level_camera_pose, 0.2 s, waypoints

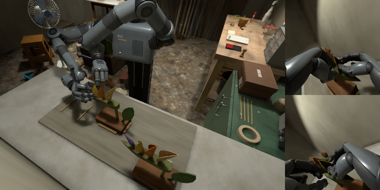R -222 489 487, 98 -1 -18, -18 -13 -97, 14, tips 17 32 123, 25 62 125, 6 62 124, -13 41 66. L -204 479 533, -1 82 -57, -48 50 72, 14, tips 17 -31 123, 25 -61 125, 6 -62 124, -13 -40 67. Base. Camera 691, 3 71 70, 100 -4 0
R444622372598499482482487403014t500500500i500500500m500500500r500500500 L449620383499582443452550572014t500500500i500500500m500500500r500500500 B500500500

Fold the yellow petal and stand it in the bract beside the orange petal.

R444622372598499482482487403021t500493502 L449620385499582443452550572015i500497501
